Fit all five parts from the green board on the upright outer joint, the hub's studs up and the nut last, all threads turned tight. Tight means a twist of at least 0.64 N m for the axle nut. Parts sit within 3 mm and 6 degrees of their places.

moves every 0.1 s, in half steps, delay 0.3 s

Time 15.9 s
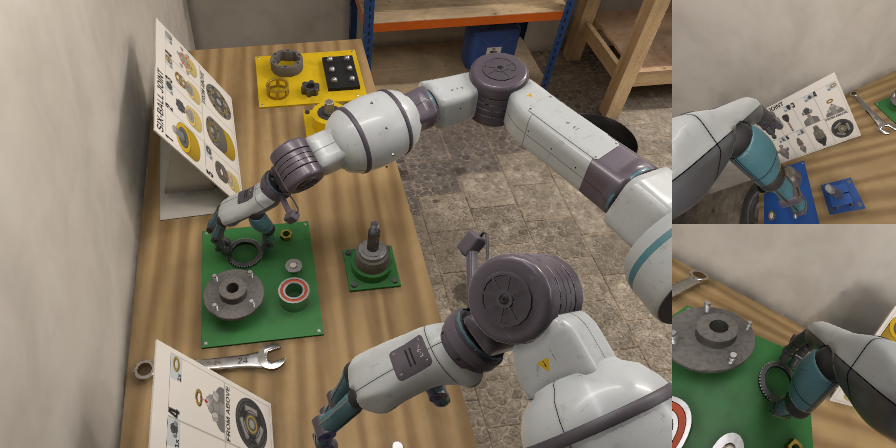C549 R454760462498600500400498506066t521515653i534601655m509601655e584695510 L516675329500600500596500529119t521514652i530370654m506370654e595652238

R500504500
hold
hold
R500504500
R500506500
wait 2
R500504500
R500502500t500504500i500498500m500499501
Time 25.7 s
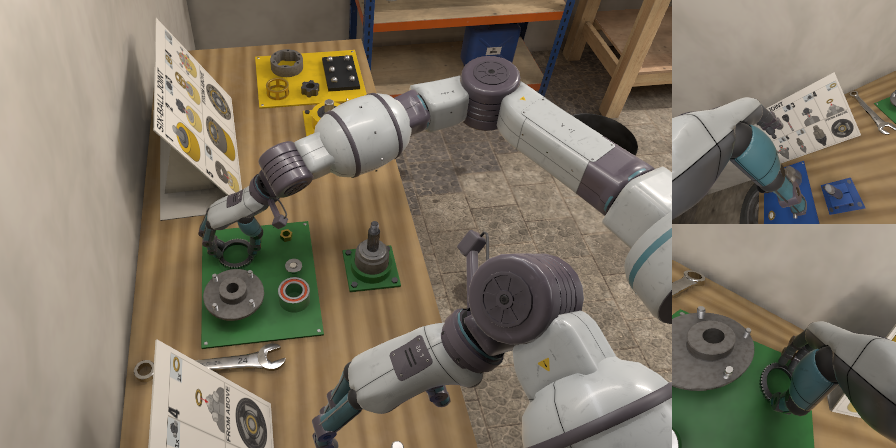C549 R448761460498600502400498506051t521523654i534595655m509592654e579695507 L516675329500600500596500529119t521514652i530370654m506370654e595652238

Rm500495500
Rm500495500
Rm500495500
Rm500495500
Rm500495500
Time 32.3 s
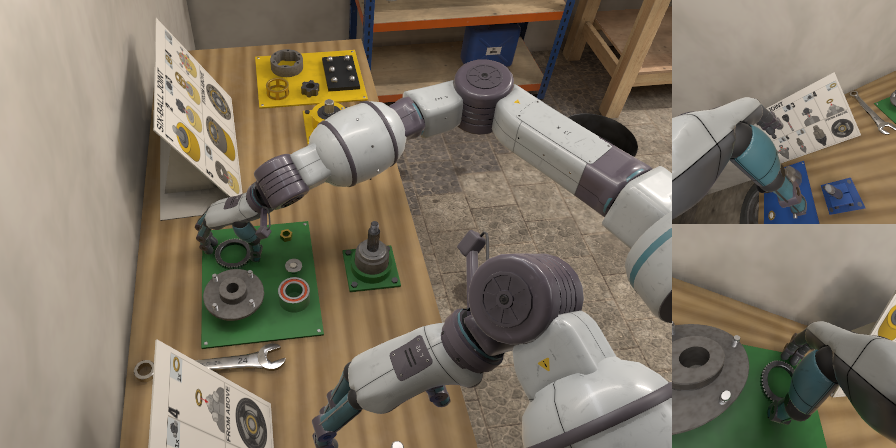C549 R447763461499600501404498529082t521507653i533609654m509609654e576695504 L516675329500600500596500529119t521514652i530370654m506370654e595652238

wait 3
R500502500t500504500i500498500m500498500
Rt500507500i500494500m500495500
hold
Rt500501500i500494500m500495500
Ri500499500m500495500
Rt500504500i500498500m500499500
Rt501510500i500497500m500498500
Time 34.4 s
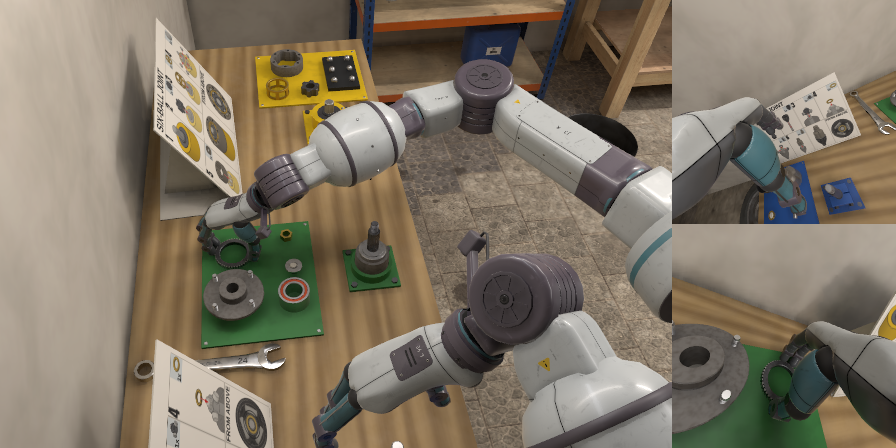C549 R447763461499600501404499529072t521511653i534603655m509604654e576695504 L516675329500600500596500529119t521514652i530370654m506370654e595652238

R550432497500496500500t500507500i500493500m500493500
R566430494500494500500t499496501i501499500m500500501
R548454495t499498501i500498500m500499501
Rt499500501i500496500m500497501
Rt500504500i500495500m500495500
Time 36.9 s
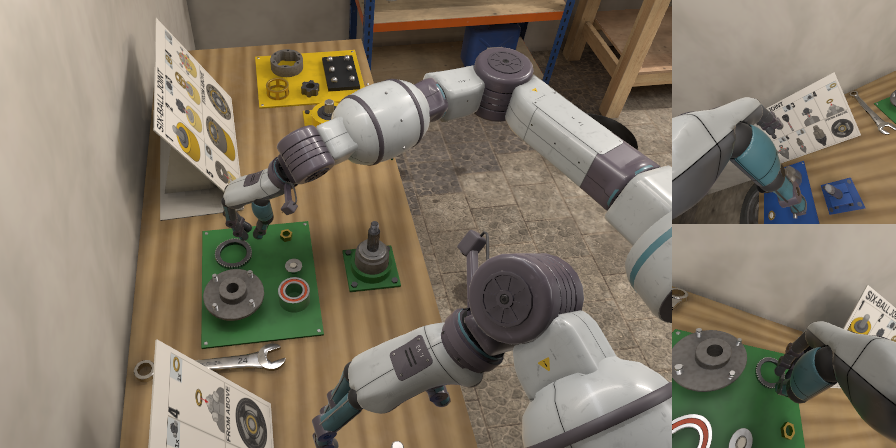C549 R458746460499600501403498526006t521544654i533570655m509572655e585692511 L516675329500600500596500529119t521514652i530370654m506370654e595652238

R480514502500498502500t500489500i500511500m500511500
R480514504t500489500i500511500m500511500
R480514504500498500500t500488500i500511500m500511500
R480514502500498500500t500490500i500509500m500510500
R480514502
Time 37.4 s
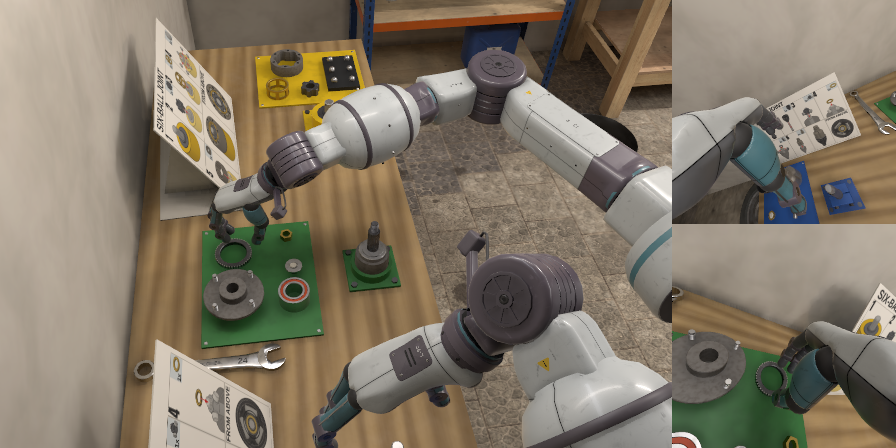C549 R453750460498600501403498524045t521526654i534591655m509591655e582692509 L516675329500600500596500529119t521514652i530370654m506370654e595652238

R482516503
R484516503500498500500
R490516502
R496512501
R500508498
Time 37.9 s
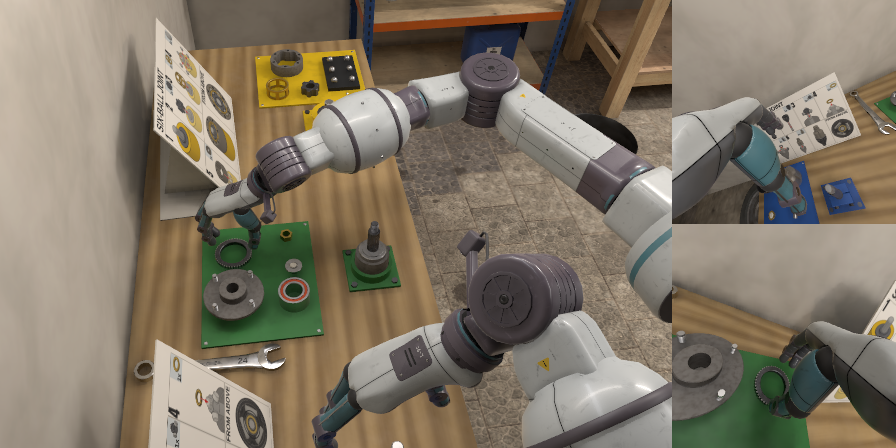C549 R448754461499600501403498523067t521514654i534602655m509602655e578692506 L516675329500600500596500529119t521514652i530370654m506370654e595652238

hold
hold
hold
hold
R500508500
R500516500500500502500
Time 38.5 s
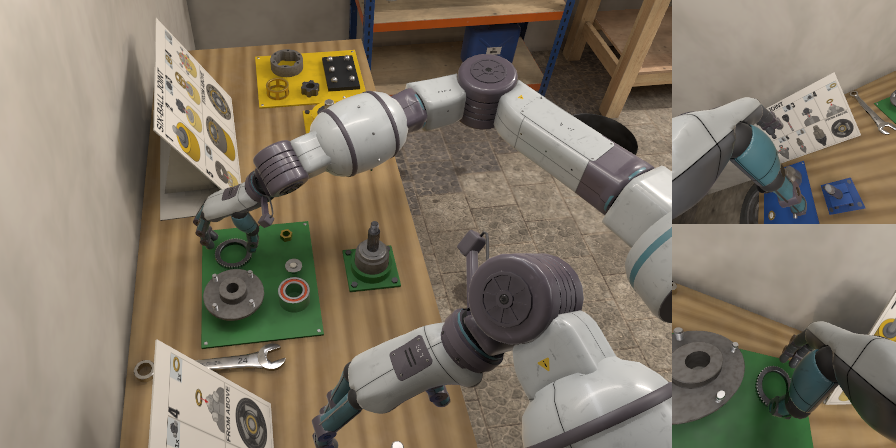C549 R447757461499600501403499523068t521514654i534602655m509602655e577692505 L516675329500600500596500529119t521514652i530370654m506370654e595652238

R500520500
R500520500
R500516500
R500510500
R500506500
hold
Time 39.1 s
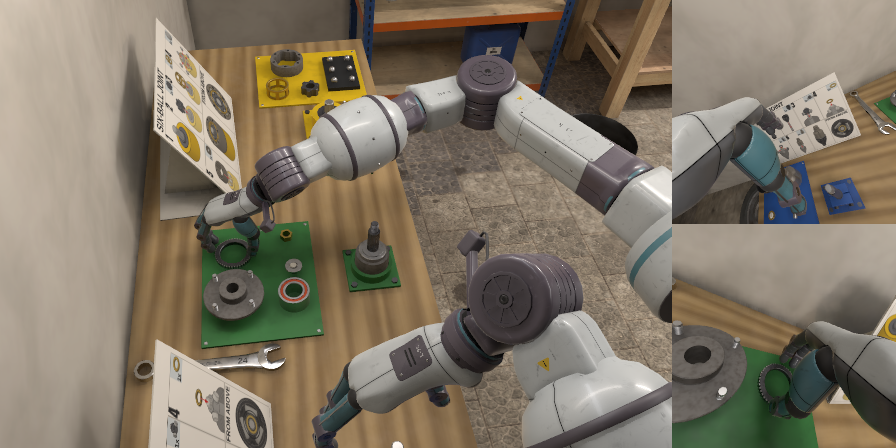C549 R446760461498600501403498523068t521514654i534602655m509602655e577693505 L516675329500600500596500529119t521514652i530370654m506370654e595652238

hold
R500502500
Rt501504500i500498500m500498500
Rt500508500i500495500m500495500
Rm500495500
Rt500505500i500495500m500495500
Rt500504500i500494500m500499500
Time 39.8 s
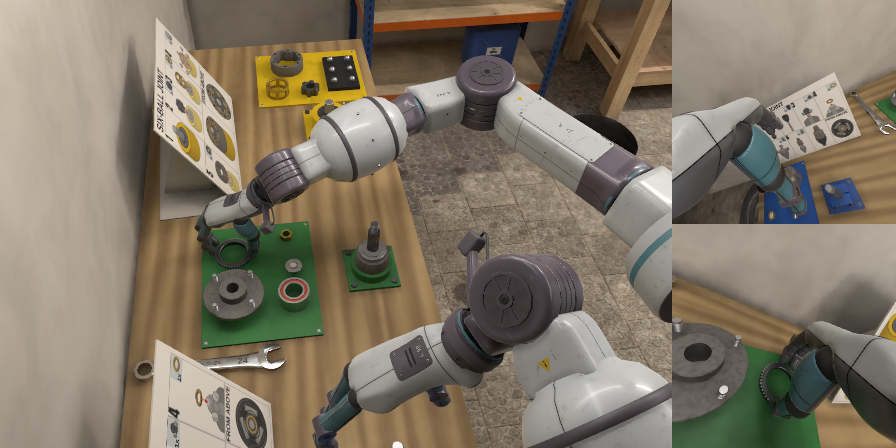C549 R447761461498600501403498523066t521515654i534601655m509602655e577693505 L516675329500600500596500529119t521514652i530370654m506370654e595652238

Ri500494500
Rt500504499i500494499
Rt501505499i500499499
hold
Rt501504500
Ri500497500m500497499
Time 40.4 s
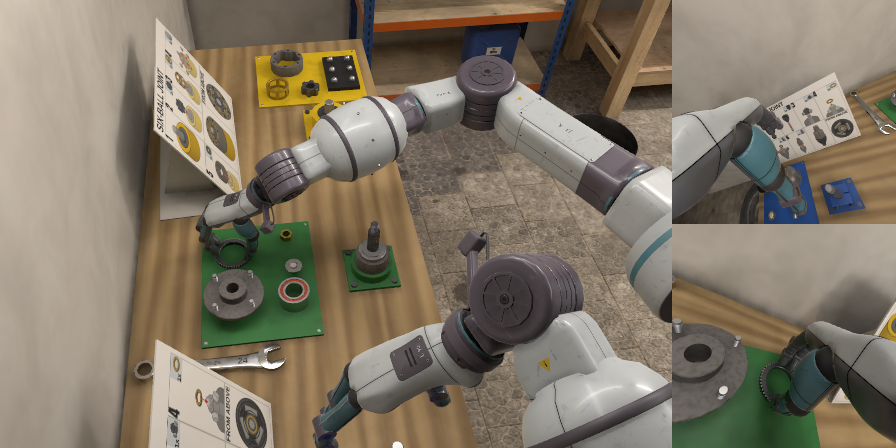C549 R446761461498600501403498523055t521521653i534594655m509599655e577693505 L516675329500600500596500529119t521514652i530370654m506370654e595652238

Rt501513498i499492499m500492498
Rt502522496i499487498m499488497
Rt502524495m499487497
Ri499487498
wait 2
R500492500
R504480501
R512456500e514498510
R524438498500498500500e519494515
R544426496500496500500e537496524
R564424492500496500500e547496532
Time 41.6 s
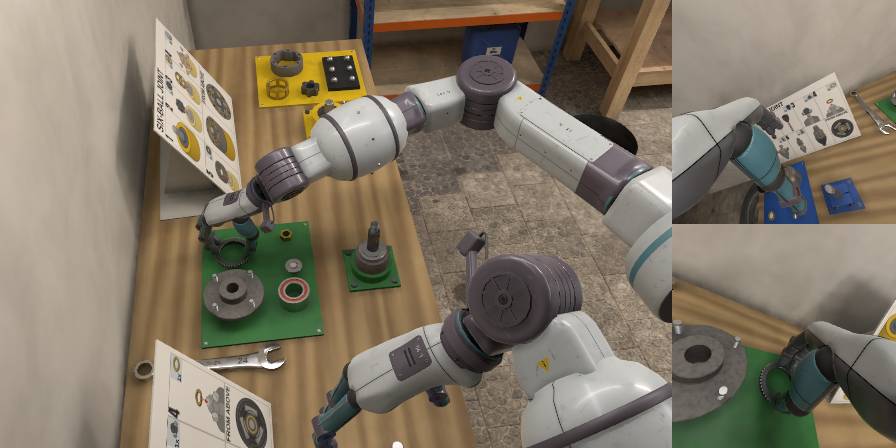C549 R447760461498600501403498523054t521522653i534594655m509598655e577693505 L516675329500600500596500529119t521514652i530370654m506370654e595652238

R578428494500496500500
R586436492500494498500
R590442491500494498500
R592448491500494498500
R596452490500494498500
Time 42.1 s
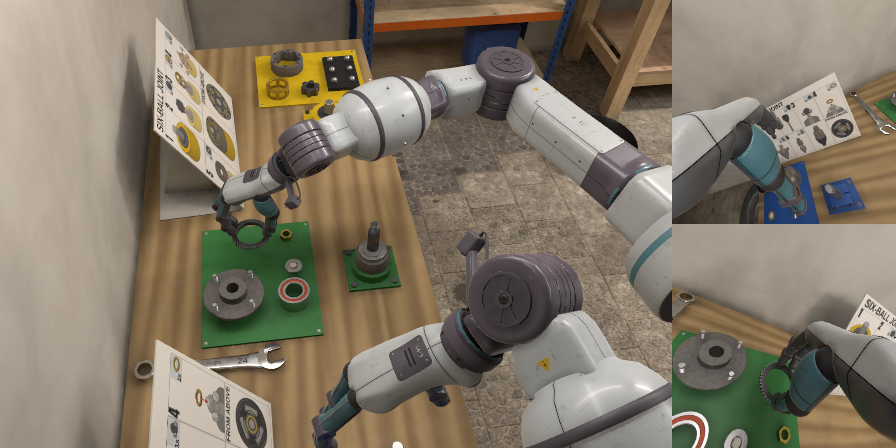C549 R460741460497600501402497520054t521522653i534593655m508598655e588692512 L516675329500600500596500529119t521514652i530370654m506370654e595652238

R598454490
R600458490499496496500
R600462490499494496500
R600468492500494498500
R600472490500494498500
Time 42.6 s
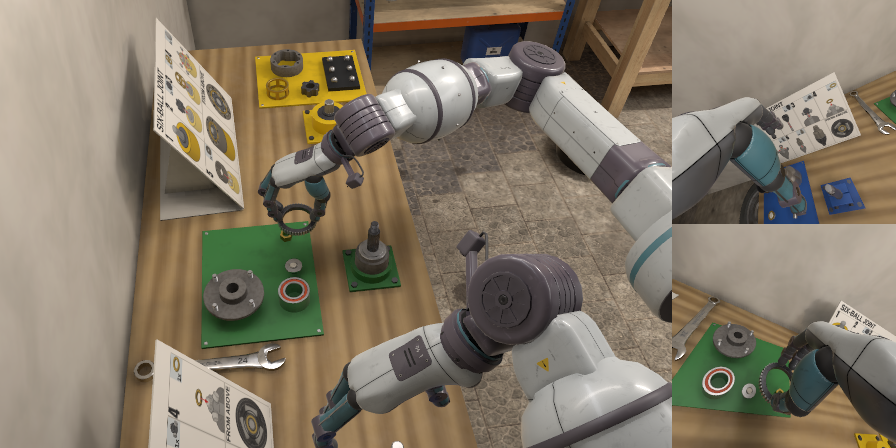C549 R482729457496600501401496515054t521522653i534593655m508598655e605695521 L516675329500600500596500529119t521514652i530370654m506370654e595652238

R590478491
R578486492499498496500e543512512
R560498493499498496500
R544506496
R524508498
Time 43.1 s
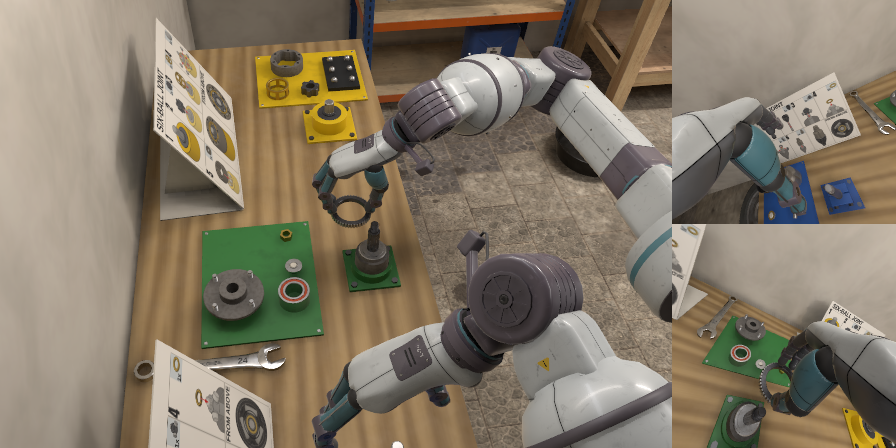C549 R509720455496600501401496511054t521522653i534593655m508598655e621702526 L516675329500600500596500529119t521514652i530370654m506370654e595652238

R512510498
R504510499
hold
hold
R500500500
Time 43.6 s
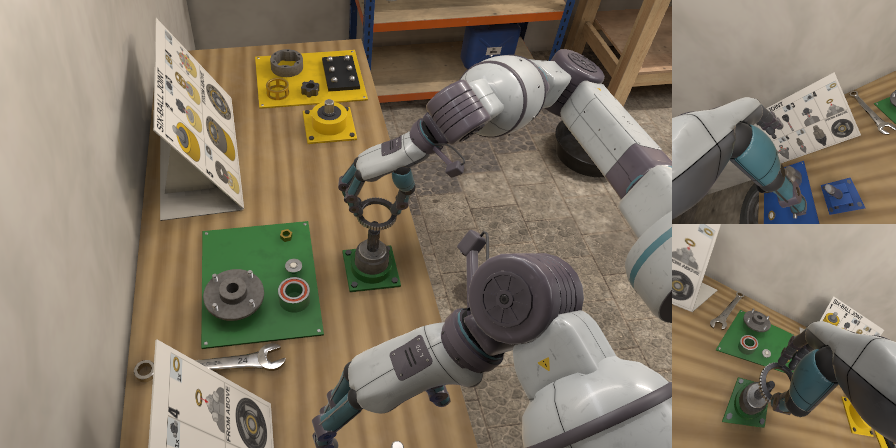C549 R522720453497600500401497510054t521522653i534593655m508598655e628704528 L516675329500600500596500529119t521514652i530370654m506370654e595652238

hold
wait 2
R500508498
R497516496
R497522496
R497524496
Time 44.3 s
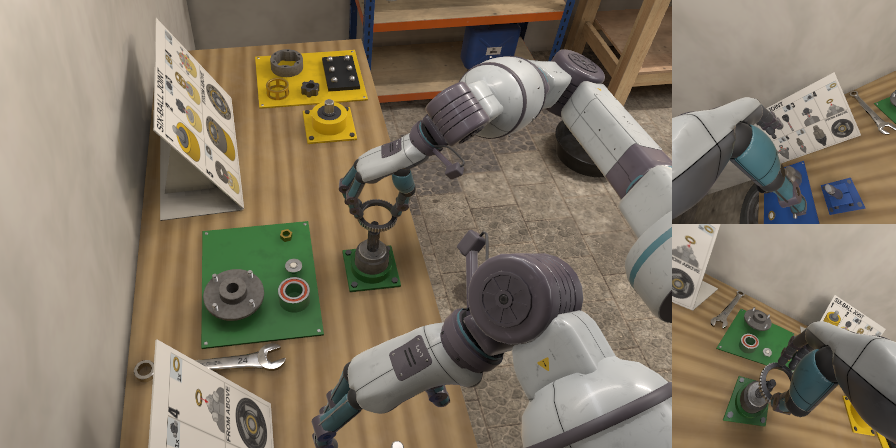C549 R522721454498600500401498510054t521522653i534593655m508598655e628704528 L516675329500600500596500529119t521514652i530370654m506370654e595652238

R497524496498500500500
R497526496
R500540498
R500556500
R500562500500500500500
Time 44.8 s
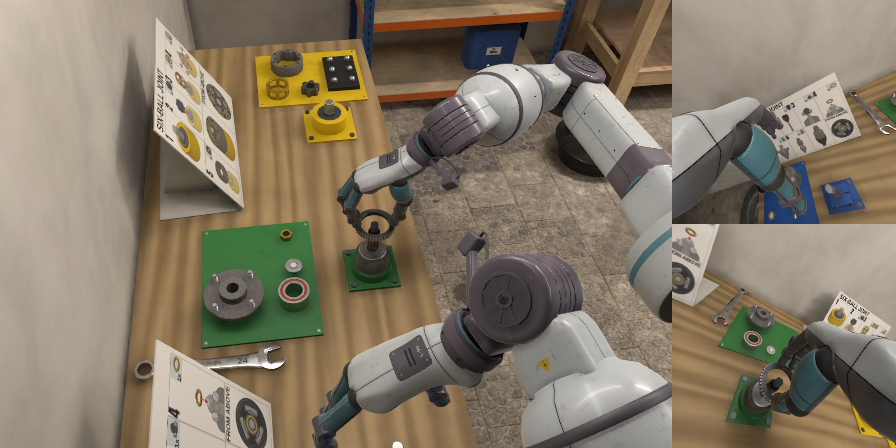C549 R521728452498600500401498510054t521522653i534593655m508598655e629705528 L516675329500600500596500529119t521514652i530370654m506370654e595652238

R500560500
R500546500e511494502
R500530500e506492501
R502520500e504498499
R500514500e504504499
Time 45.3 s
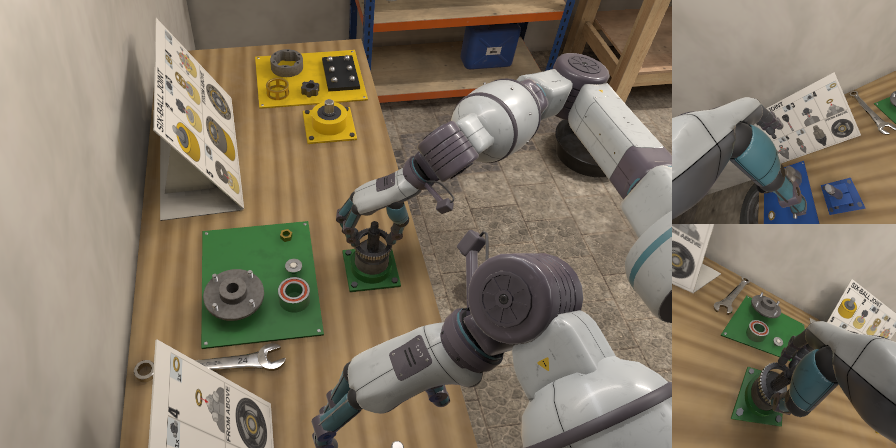C549 R521743452498600500401498510054t521522653i534593655m508598655e632706528 L516675329500600500596500529119t521514652i530370654m506370654e595652238

R500508500
R500504500
hold
hold
hold
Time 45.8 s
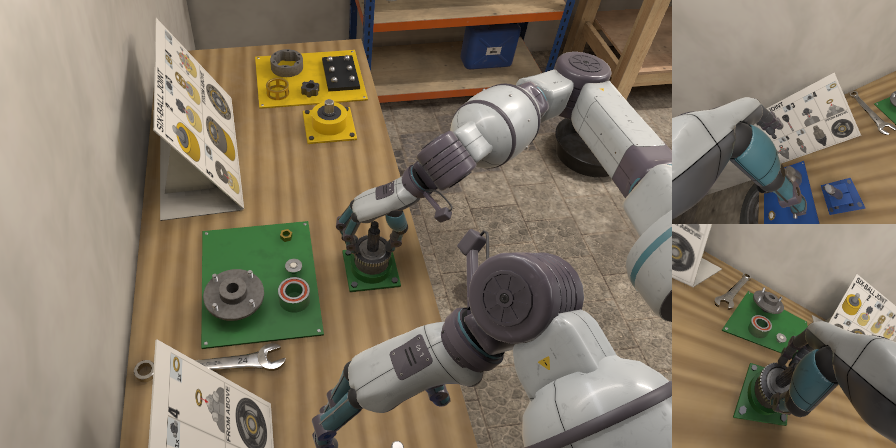C549 R521747452498600500400498510054t521522653i534593655m508598655e633705528 L516675329500600500596500529119t521514652i530370654m506370654e595651238

hold
R500502500t502522496i498489498m500489497
Rt501511498i499496499m500494498
Rt501499500i499504500m501500500
Rt501494500i500507500m501502500
R500502500500500500500t501493500i500508500m501503500
Rt500492500i500504500
Rt500494500m500501500
Rt500495500
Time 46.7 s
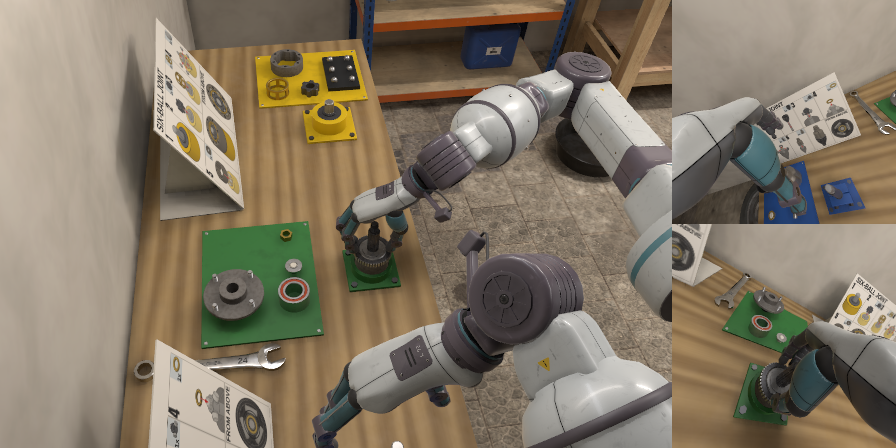C549 R521748452498600500400498510058t521520653i534598655m509599655e633706528 L516675329500600500596500529119t521514652i530370654m506370654e595651238

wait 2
Rt500501500
Rt500503500
hold
R500492500t500498500i500504500m500504500
R500476500t500494500i500507500m500507500
R484464493500506500500t500494500
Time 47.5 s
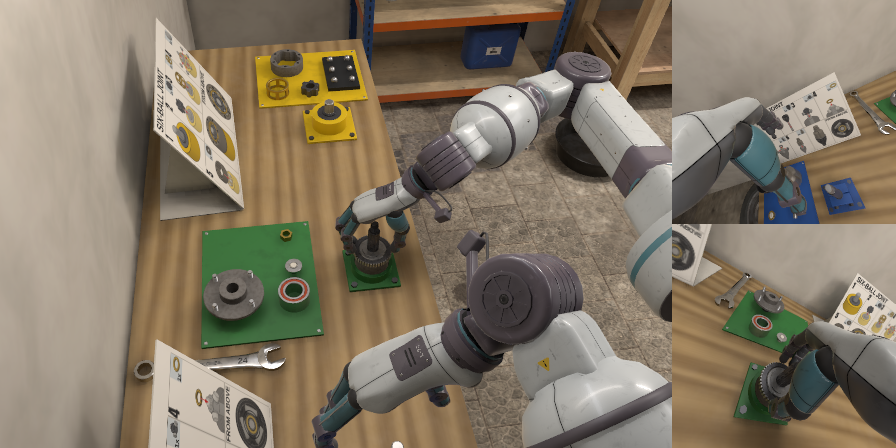C549 R521748452498600500400498510067t521513653i534600655m509601655e633706528 L516675329500600500596500529119t521514652i530370654m506370654e595651238

R457460477500514500500t500497500
R437468467500524500500
R430482464502532500500
R433494466502536500500
R437498467502538500500
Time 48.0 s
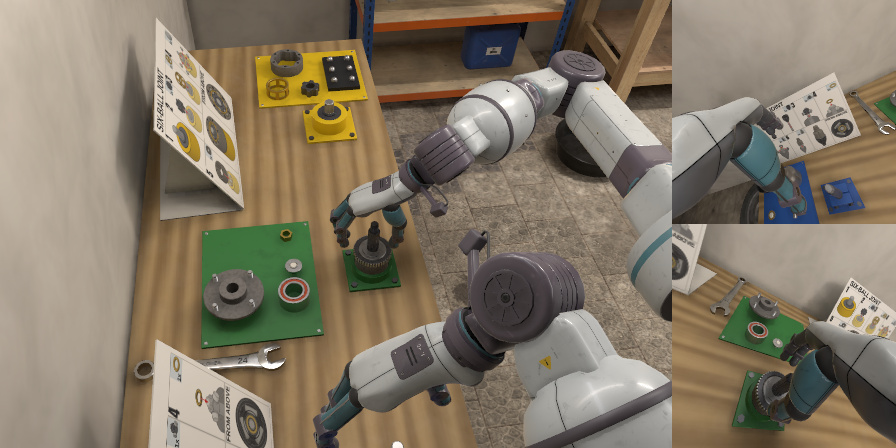C549 R517741450498600499401498515078t521509653i534607655m509607655e626703527 L517675329500600500596500529119t521514652i530370654m506370654e595651238

R441502468502538500500e401470459
R441504468502536502500e404476455
R437508469502536502500e407476450
R435510467502534502500e408474444
R446516469502528500500e423482449
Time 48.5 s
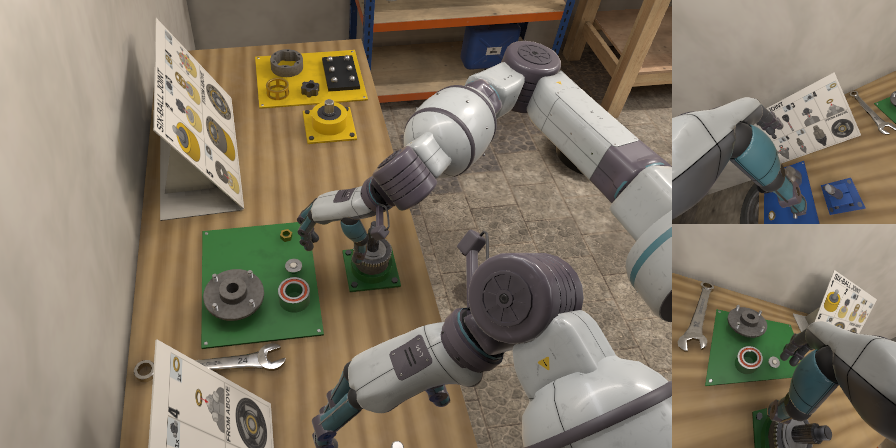C549 R499738441499600500411499546078t521509653i534607655m509607655e598693518 L517675329500600500596500529119t521514652i530370654m506370654e595652238

R457520477502520500500e444492462
R471518487502512502500
R487516494
R497512496500500500500
R500508500
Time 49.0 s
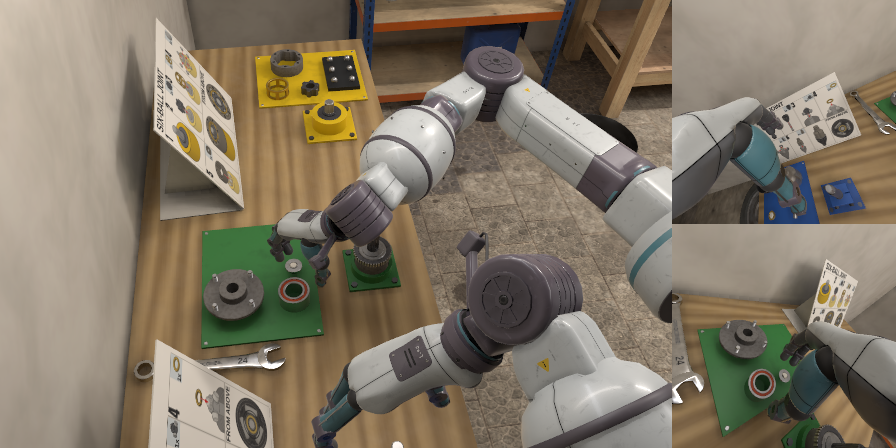C549 R484742433499600501427498569078t521509653i534607655m509607655e577688505 L516675329500600500596500529119t521514652i530370654m506370654e595652238

hold
hold
hold
hold
R498512498
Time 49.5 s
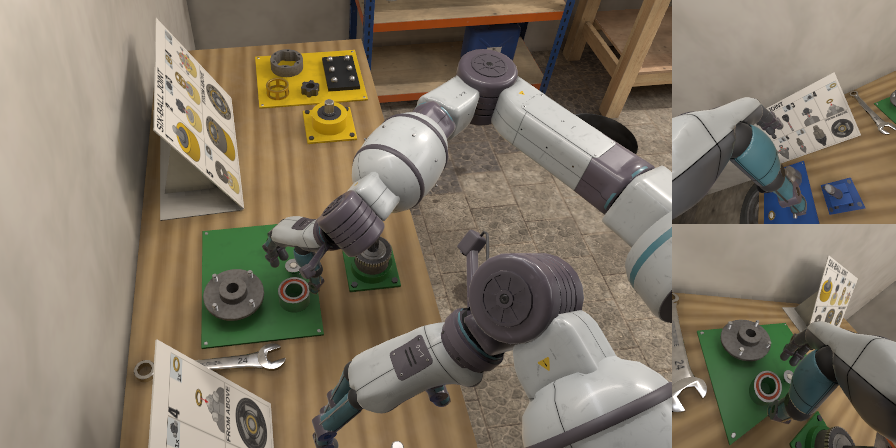C549 R482745433499600502429498570078t521509653i534607655m509607655e575688503 L516675329500600500596500529119t521514652i530370654m506370654e595652238

R493526497
R491542498
R489552498
R493550497
R498540498
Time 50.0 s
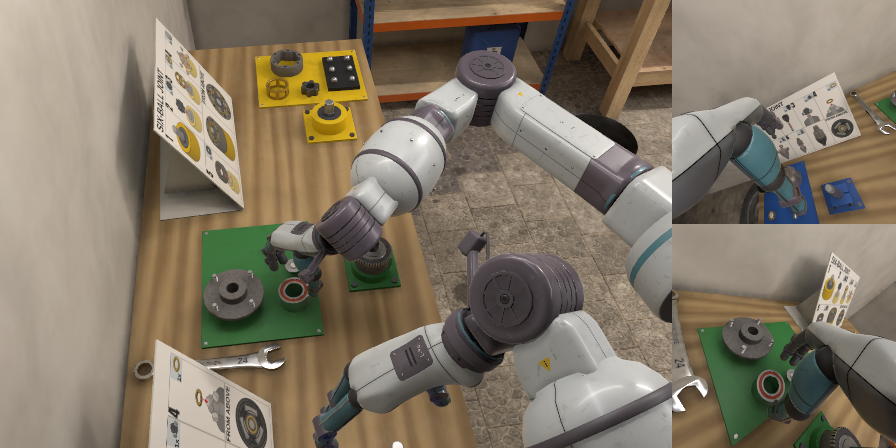C549 R482747432499600502429498570078t521509653i534607655m509607655e574689503 L517675329500600500596500529119t521514652i530370654m506370654e595652238

R500526500
R502516500
R502508500
hold
hold
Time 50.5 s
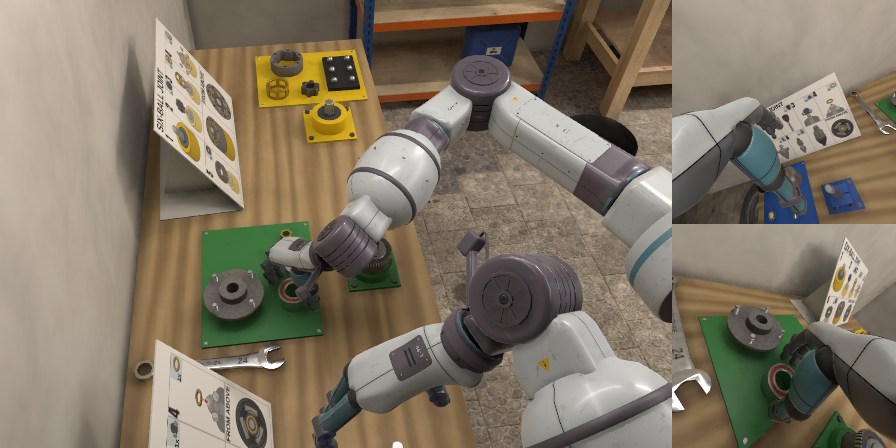C549 R480759432499600502429498570078t521509653i534607655m509607655e573691502 L516675329500600500596500529119t521514652i530370654m506370654e595652238

hold
Rt500505500i500497500m500496500
Rt500507500i500495500m500495500
Ri500495500m500495500
Rt500505500i500495500m500495500
Rt500504500i500495500m500495500
Rt500499500i500495500m500495500
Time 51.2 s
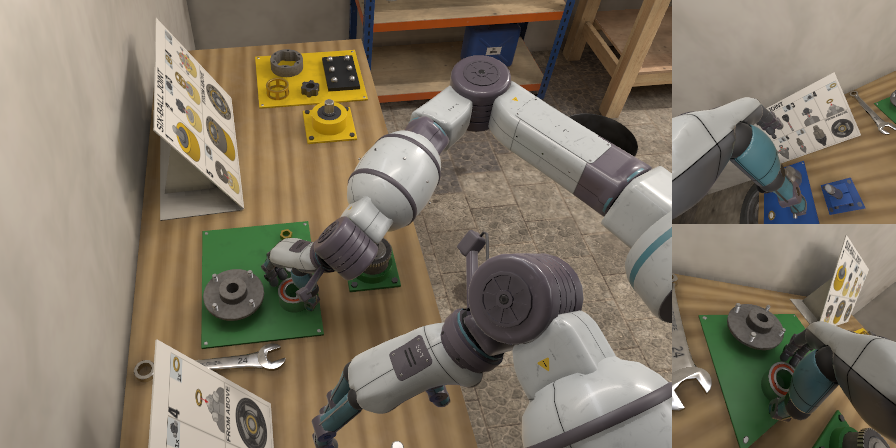C549 R481760432498600502429498570070t521513653i534604655m509604655e573691502 L516675329500600500596500529119t521514652i530370654m506370654e595652238

Ri500495500m500495500
Ri500495500m500495500
Ri500495500m500495500
Ri500495500m500499500
R500500498t500506500i500498500m500497499
Rt501517499i499494499m500493498
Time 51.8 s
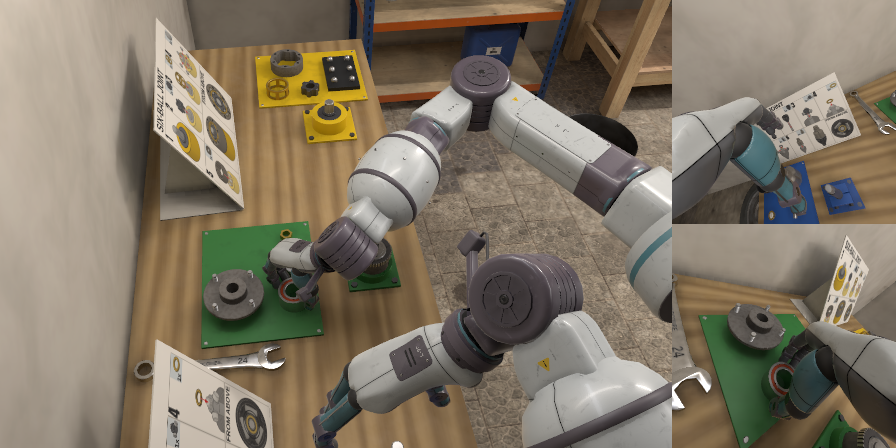C549 R481760432498600502429498570062t521514653i534596655m509596655e573691502 L516675329500600500596500529119t521514652i530370654m506370654e595652238

Rt502527497i499489498m499488497
Rt502528496i499487498m499487497
Rt502529495i499485497m499485496
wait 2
R500490500
R500476500500498502500
R504452501500492502500e517498513
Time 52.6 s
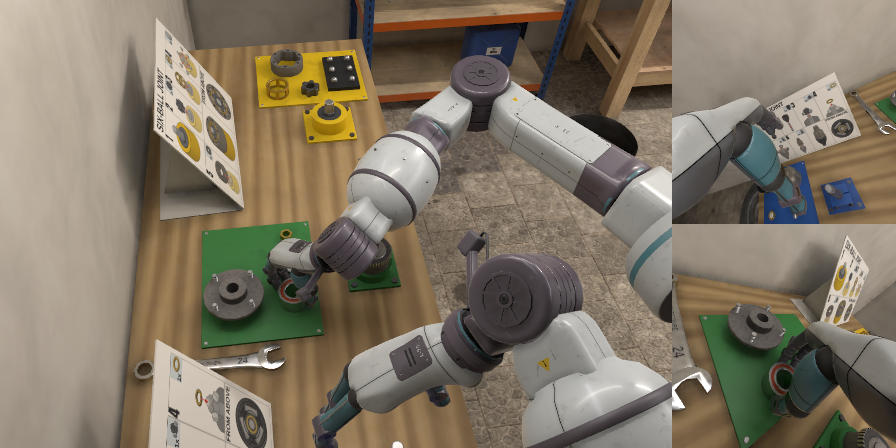C549 R481760432499600502429498570055t521517653i534593655m508593654e573691502 L516675329500600500596500529119t521514652i530370654m506370654e595652238

R511432506500486500500
R525412514500478500500
R536404520500472500500
R549406525498468500500
R560416529498464500500
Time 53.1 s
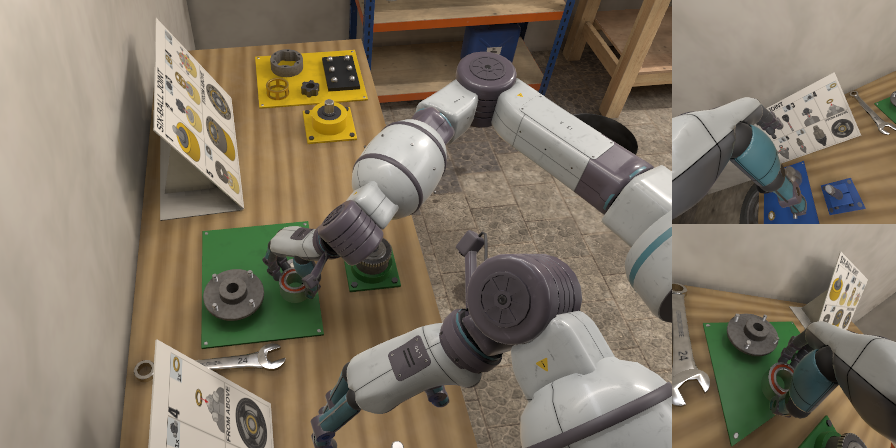C549 R482749433498600502424498564055t521517653i534593655m508593654e576690504 L516675329500600500596500529119t521514652i530370654m506370654e595651238

R567424534500464500500
R572432538500464500500
R579442542500464498500
R583450544500466498500
R579464540500472498500
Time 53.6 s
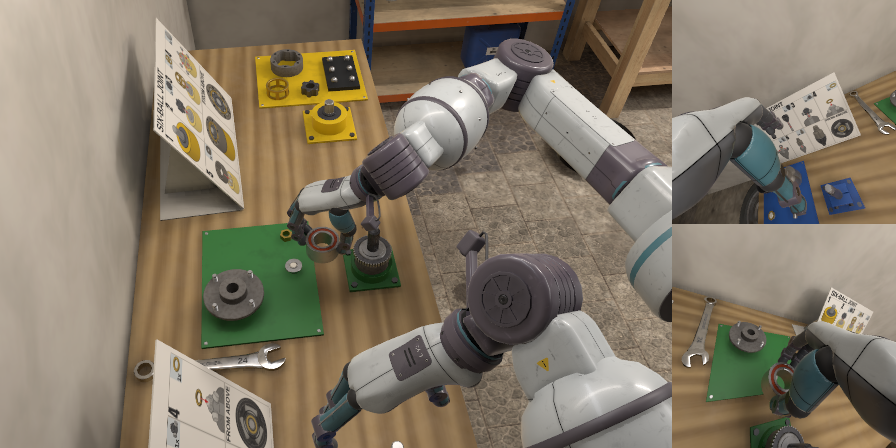C549 R497727440497600501407497537055t521517653i534593655m508593654e595690516 L516675329500600500596500529119t521514652i530370654m506370654e595652238

R567478534500480498500
R551494525500486498500
R536506518500492498500e545520512
R520512510500496498500e532508508
R509512504
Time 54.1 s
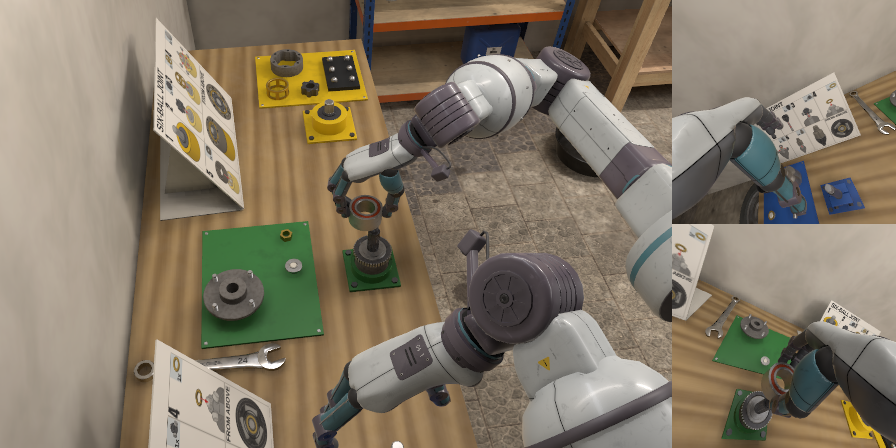C549 R517717451497600501401497513055t521517653i534593655m508593654e619701526 L516675329500600500596500529119t521514652i530370654m506370654e595652238

R502504502
R500502500
R500500500
hold
hold
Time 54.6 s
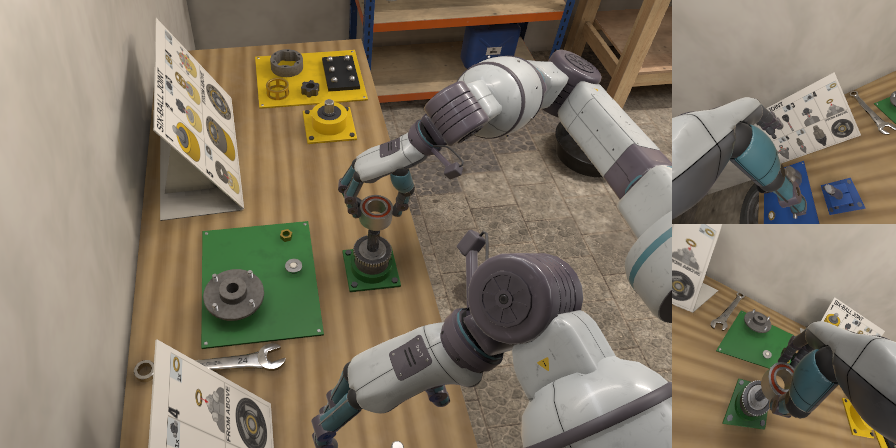C549 R521720453497600501401497510055t521517653i534593655m508593654e626704527 L516675329500600500596500529119t521514652i530370654m506370654e595652238

hold
R500506500
R498518500500500498500
R500536500
R500548498
R500556500
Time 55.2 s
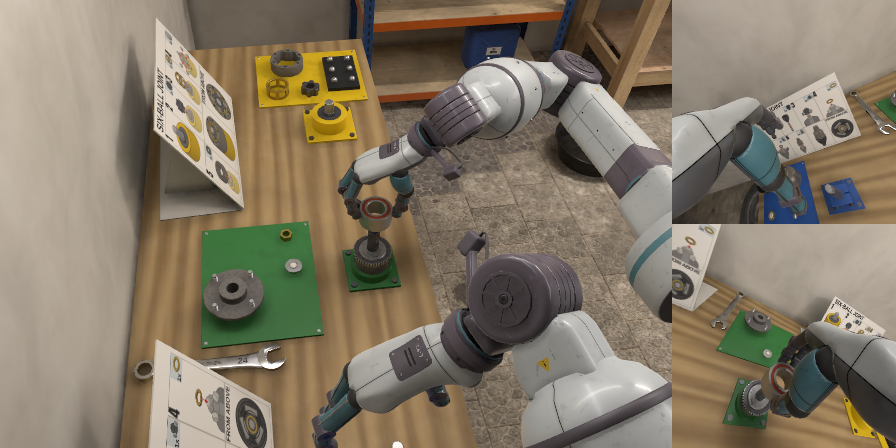C549 R521722453498600501401498510055t521517653i534593655m508593654e626704527 L516675329500600500596500529119t521514652i530370654m506370654e595652238

R500556498498500500500
R502552500
R502546500
R500532500
R500518500
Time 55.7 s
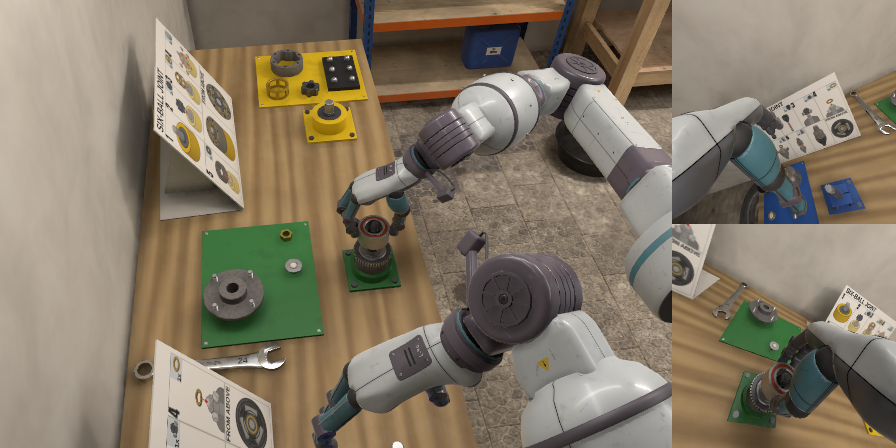C549 R520736453499600500400499510055t521517653i534593655m508593654e630706528 L516675329500600500596500529119t521514652i530370654m506370654e595652238

R502508500
R502502500
R500504500
hold
Rt503529495i497485497m501487497
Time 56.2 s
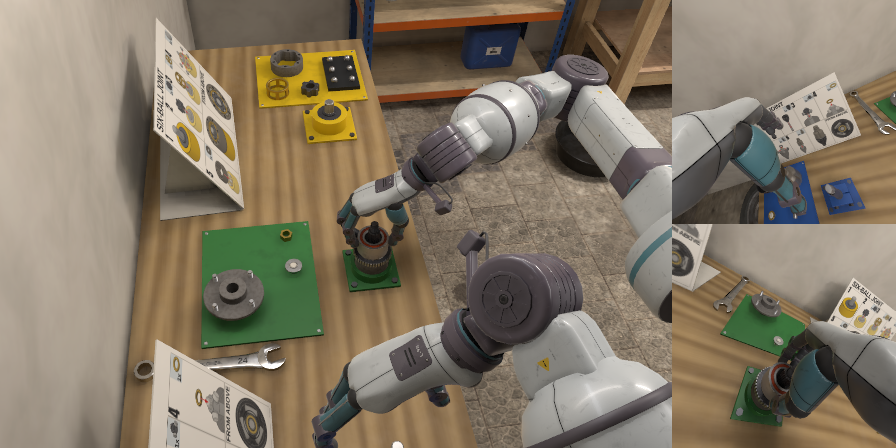C549 R521743453498600500401498510055t521518653i534593655m508593654e632707528 L516675329500600500596500529119t521514652i530370654m506370654e595652238

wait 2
R500506500t501515499i499492499m500493499
Rt499500500i501500500m499500500
Rt500499500
Ri500501500m500501500
Rt501500500
Rt500499500i499501500m500501500
Rt500496500i500505500m500505500
Rt500493500i500511500m500511500
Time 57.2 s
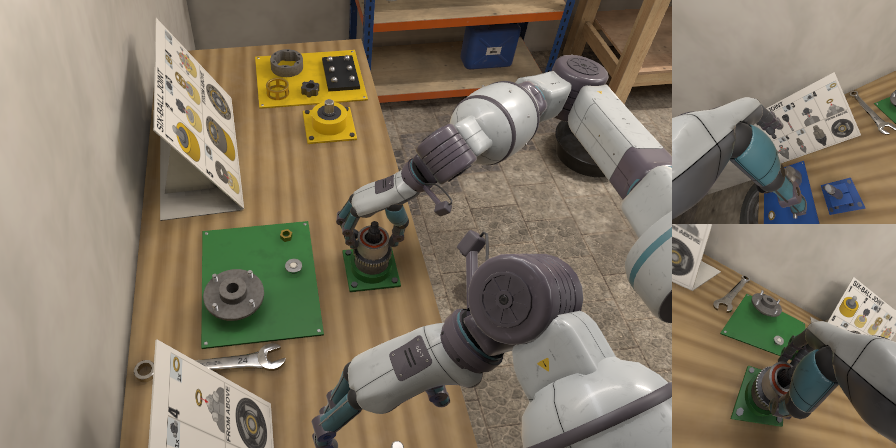C549 R520743453498600500401498510059t520515653i535594655m508594655e632707528 L516675329500600500596500529119t521514652i530370654m506370654e595652238

Ri500511500m501511500
Rt501498500i500506500m501506500
Rt501501500
hold
hold
hold
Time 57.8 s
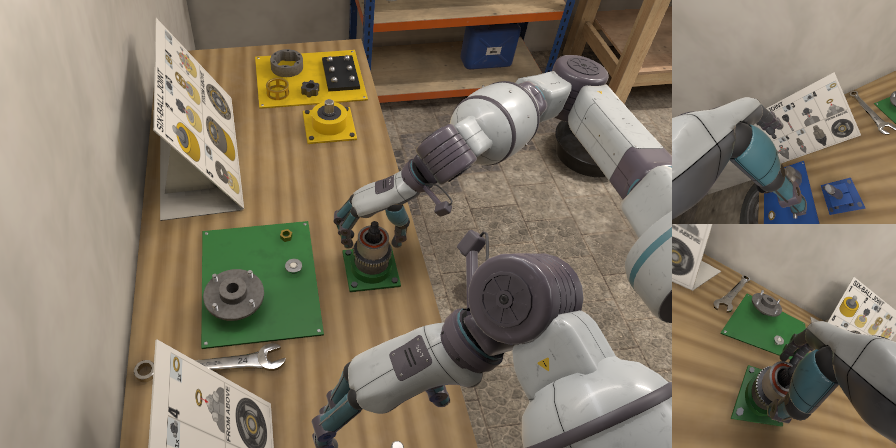C549 R521744453498600500400498510075t521510653i534606655m509606655e632707528 L516675329500600500596500529119t521514652i530370654m506370654e595652238

R500482500e498494500
R495466497t500502500i500498500m500498500e486486499
R469460477500498500500t500505500i500496500m500496500
R441466456t500507500i499497500m500497499
R416470444500496500500t500501500i500499500m500499500
R408482444502494500500t500499500m500499500
R403488449500494502500t500508499i500495499m500495499
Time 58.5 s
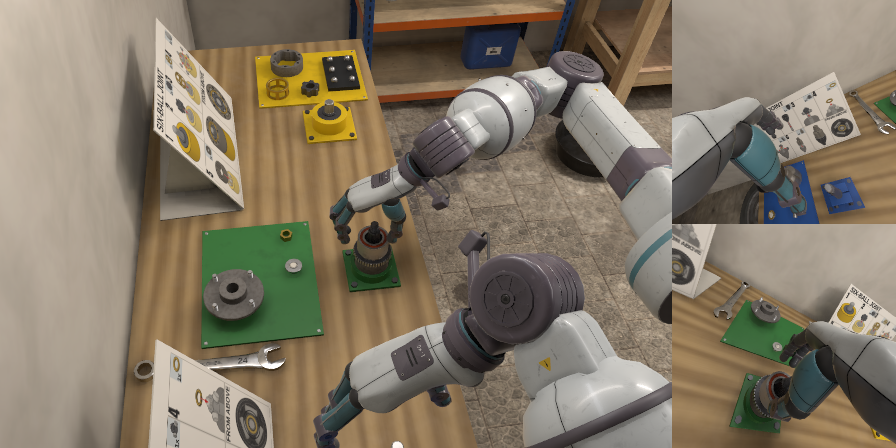C549 R516737450498600499400498509070t522513653i534603655m509603655e628705528 L517675329500600500596500529119t521514652i530370654m506370654e595652238

R400492453500494502500t500501500i500499500m500499500
R397496460500494502500t500506500i500497500m500497500
R396498464500494502500t500496500i500502500m500502500
R393500471498494502500i500501500m500501500
R392502477498494502500
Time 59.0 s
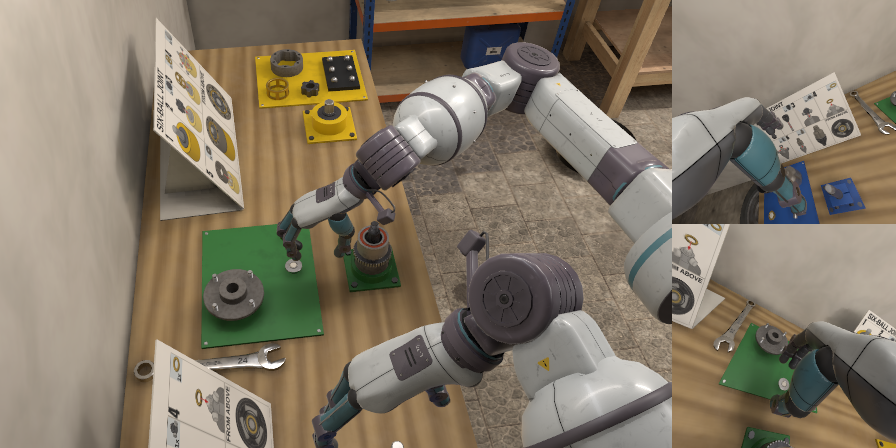C549 R491732436499600500400499504062t522518653i534600654m509600654e600694519 L516675329500600500596500529119t521514652i530370654m506370654e595652238

R400506486501494504500
R411510492501496504500e448492463
R430512497
R449514499498498502500
R470516503
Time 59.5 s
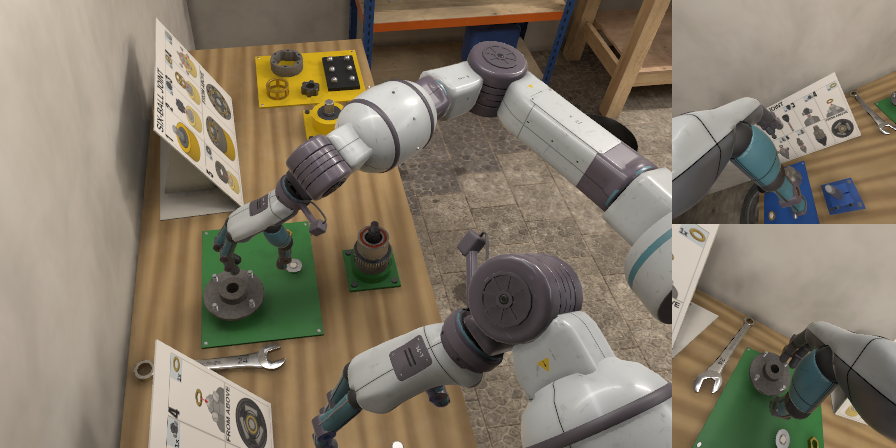C549 R463733429499600500400499498066t521515653i534601655m509601654e579685506 L516675329500600500596500529119t521514652i530370654m506370654e595652238

R487514505
R494510503
R498506502
hold
hold
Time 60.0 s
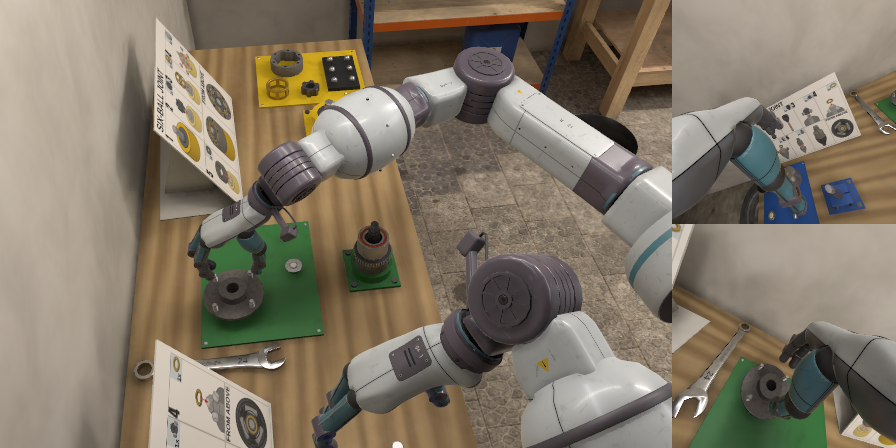C549 R453736429498600499400498497066t521515653i534601655m509601654e572685500 L516675329500600500596500529119t521514652i530370654m506370654e595652238

hold
R498512500
R494528499
R492546499
R489556498
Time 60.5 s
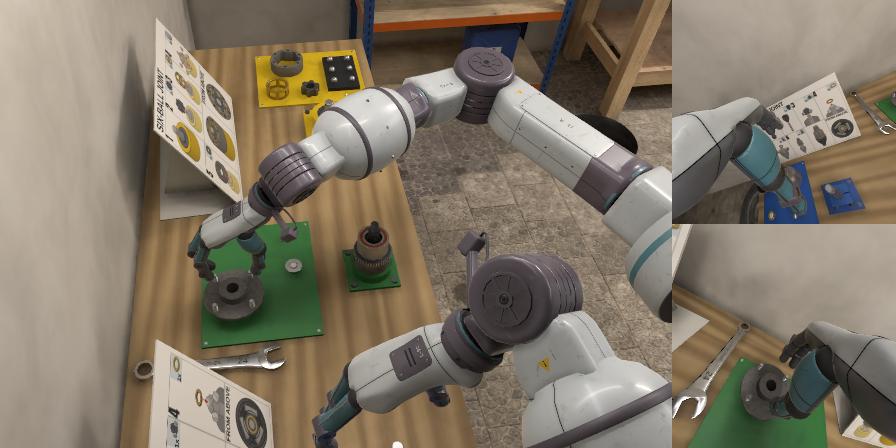C549 R453737429498600499400498497066t521515653i534601655m509601654e572685501 L516675329500600500596500529119t521514652i530370654m506370654e595652238

R494552499e495516495
R498540498500500502500e498514500
R502528500e498512498
R500516500
R500508500500500500500
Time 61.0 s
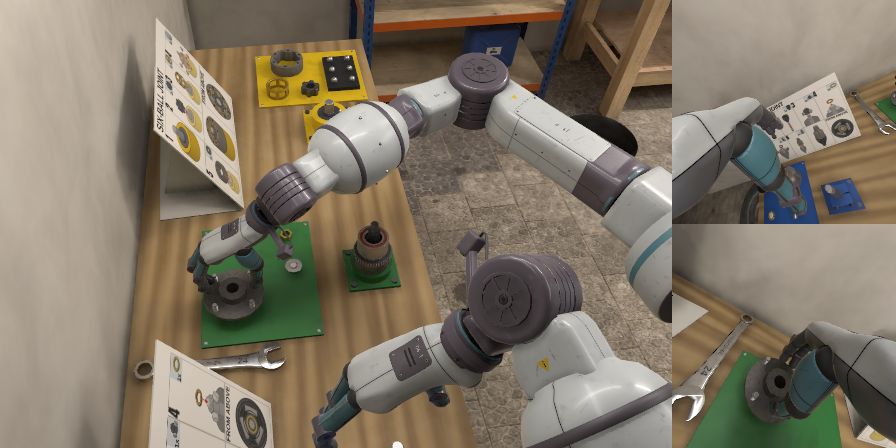C549 R451749429498600500400498497066t521515653i534601655m509601654e571688499 L516675329500600500596500529119t521514652i530370654m506370654e595652238

hold
hold
hold
Rt500502500i500498500m500498500
Rt500506500i500495500m500495500
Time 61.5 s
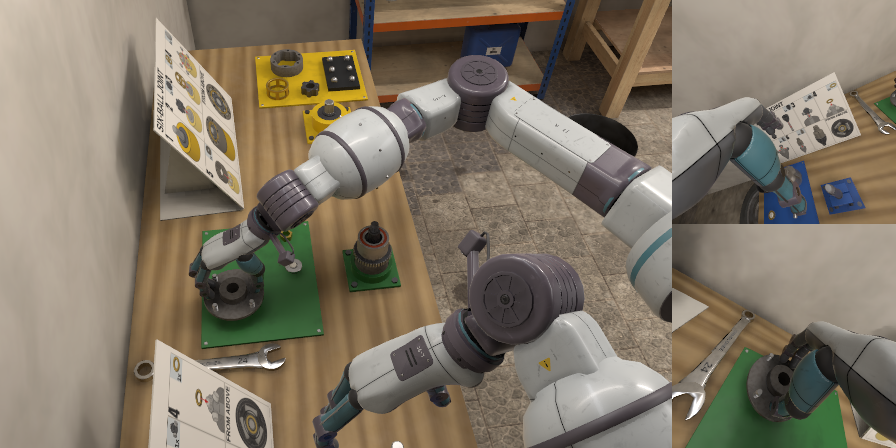C549 R451752428498600500400498497066t521515653i534601655m509601654e570689499 L517675329500600500596500529119t521514652i530370654m506370654e595652238

Ri500495500
Ri500495500m500495500
Rt500505500i500495500m500495500
Ri500495500m500495500
Rt500505500i500495500m500495500
Ri500495500m500495500
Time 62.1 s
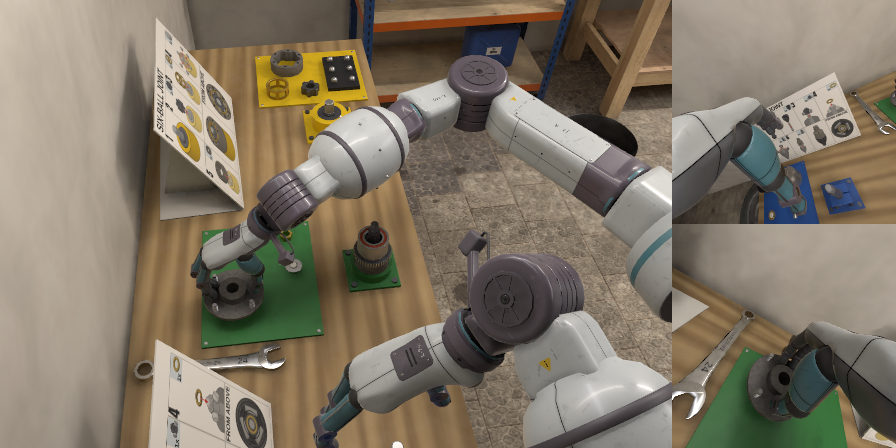C549 R451752428498600500400498497058t521518653i534596655m509596654e570689499 L517675329500600500596500529119t521514652i530370654m506370654e595652238

Rt500505500i500495500m500501500
Rt500505500i499500500m500501500
Ri500501500
Ri500497500m500498500
Rt501515498i499490498m500492498
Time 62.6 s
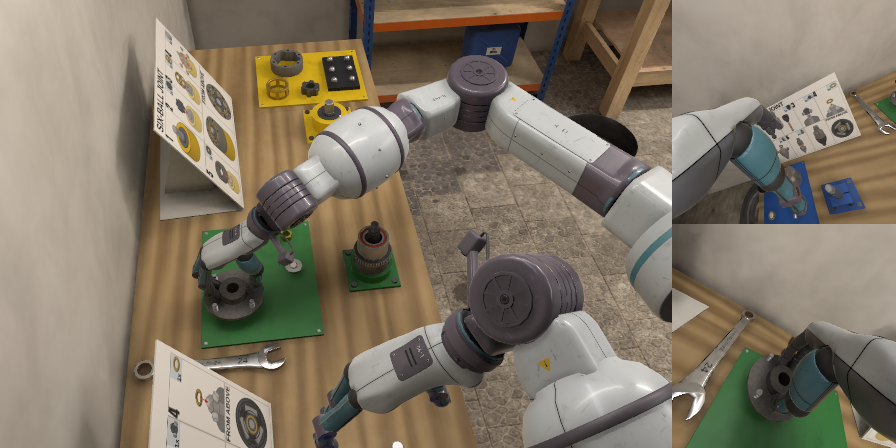C549 R451752428498600500400498497050t521520653i534589655m509591654e570689499 L517675329500600500596500529119t521514652i530370654m506370654e595652238

Rt502525495i499485497m499487496
Rt502529494i498485497m499487496
Rt502529493i498484496m499487496
Rt502529493
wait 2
R500494502
R500484502
R500472500
R502458500
R508448501
R517436505
